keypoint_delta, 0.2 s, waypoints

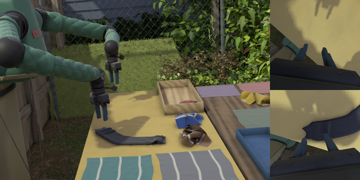R -210 604 1708, 3 100 -5, 59 -6 -80, 54. L -166 535 2141, 0 100 0, 60 0 -80, 45. Base. Camera 679, -2 27 96, 100 8 0

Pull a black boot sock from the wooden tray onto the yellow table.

R490554516504501497500497494 L499501499501499500501499500
